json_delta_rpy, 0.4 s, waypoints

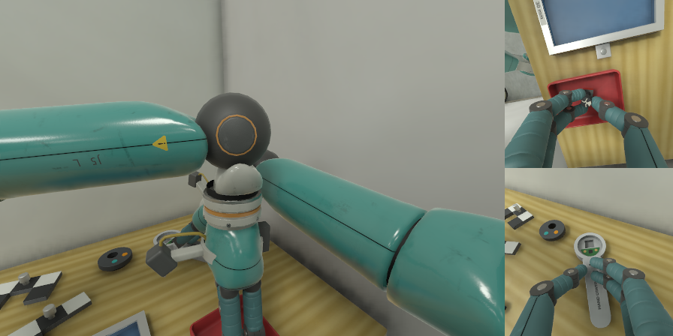R 573 175 824, 27 66 -70, 93 -37 1, 3, tips 0 -11 145, 12 9 146, -12 10 147. L 390 49 829, -6 2 -100, 90 44 -5, 5, tips 0 11 145, 12 -13 146, -12 -9 145. Base. Camera 200 7 1089, 95 8 -29, 8 -100 0

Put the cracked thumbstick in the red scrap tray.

{"right": {"position": {"x": -0.9, "y": -2.1, "z": -12.6}, "rotation": {"roll": -0.5, "pitch": 0.9, "yaw": -0.1}, "grip": 0.08, "thumb": {"thumb_x": 0.0, "thumb_y": 0.1, "thumb_z": 0.0}, "index": {"index_x": 0.0, "index_y": -0.7, "index_z": 0.2}, "middle": {"middle_x": 0.0, "middle_y": 12.9, "middle_z": 4.9}}, "left": {"position": {"x": 1.3, "y": -0.6, "z": -10.9}, "rotation": {"roll": 0.1, "pitch": -0.5, "yaw": 0.0}, "grip": 0.00, "thumb": {"thumb_x": 0.0, "thumb_y": -4.5, "thumb_z": -1.8}, "index": {"index_x": 0.0, "index_y": 4.8, "index_z": -1.9}, "middle": {"middle_x": 0.0, "middle_y": 1.4, "middle_z": -1.2}}}
